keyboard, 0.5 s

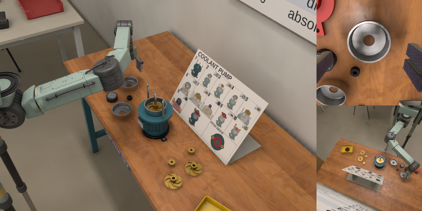R -147 973 1284, 0 100 0, 87 0 49, 111. Base. Camera 1809, 0 68 73, 100 0 0

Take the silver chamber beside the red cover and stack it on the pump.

> a1 f18 x9
